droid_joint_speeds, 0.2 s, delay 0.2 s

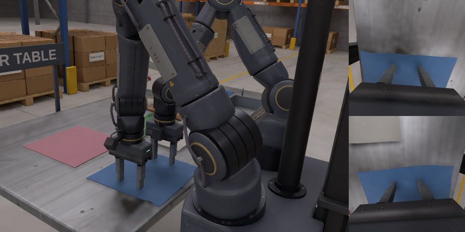R joints -25 44 3 117 -37 34 -31, 361 -37 21, 0 0 -100, -100 -4 0, 55. L joints -18 36 -6 125 -36 28 -42, 354 132 21, 0 0 -100, 100 4 0, 56. Torso joints 540. Base. Camera -159 743 491, 50 -80 -33, -84 -54 5

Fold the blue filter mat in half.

[-0.01, 0.03, -0.02, 0.00, -0.02, -0.03, 0.02, 0.50, 0.00, 0.03, -0.02, 0.00, -0.02, -0.04, 0.02, 0.49, 0.000, 0.000, 0.000, 0.00]
